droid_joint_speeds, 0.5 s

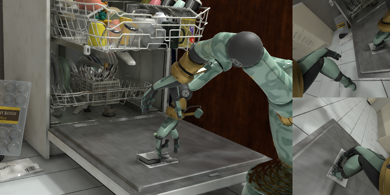R joints 109 -4 30 68 -26 -29 -18, 451 -11 47, -18 -21 -96, 61 75 -27, 25, tips 13 17 104, 13 72 106, 5 36 62. L joints 151 47 43 120 -90 -57 66, 407 178 234, 0 0 -100, -100 0 0, 81, tips 13 10 103, 18 -89 104, 3 -90 105. Torso joints 23. Camera -23 1237 550, 40 -88 -24, -90 -43 6

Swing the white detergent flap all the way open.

[0.05, -0.06, 0.03, -0.07, 0.02, -0.09, 0.02, 0.87, 0.000, 0.000, 0.000, 0.003, -0.018, -0.006, 0.000, 0.000, 0.000, 0.02, 0.01, 0.00, 0.02, 0.00, -0.01, 0.01, 0.00, 0.000, 0.000, 0.000, 0.000, 0.000, 0.000, 0.000, 0.000, 0.000, 0.000]
